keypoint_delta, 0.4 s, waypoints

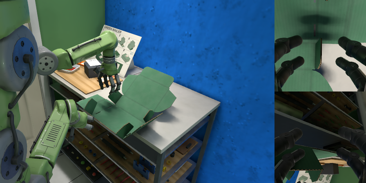R -217 617 767, 2 74 67, -100 0 3, 52, tips 18 -34 146, 18 35 147, -18 34 147, -18 -34 147. L -113 532 958, 0 100 0, -72 0 69, 52, tips 18 33 146, 18 -34 147, -18 -34 147, -18 34 147. Base. Camera 1459, 3 49 87, 100 -6 0

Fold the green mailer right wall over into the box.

R504497505495501499504501499t500499500i500500500m500500500r500500500 L500542499503501497497501505i500500500m500500500r500501500 B500500500
